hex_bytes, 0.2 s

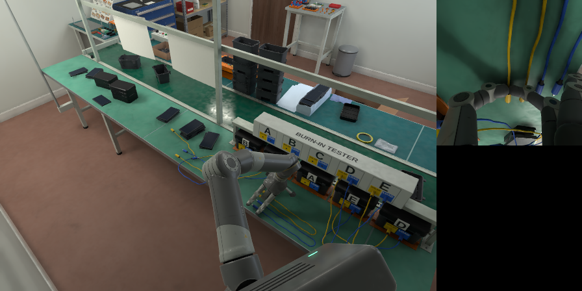R 223 1111 833, -19 97 15, -72 -4 -69, 0, tips 0 -13 158, 30 118 162, 0 9 160, -30 119 162. Base. Camera 1868, -2 68 74, 100 3 0

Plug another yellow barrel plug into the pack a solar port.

7E080777F800800800FFF80080D7F78007DA8268007EE7F08007BD832800800800
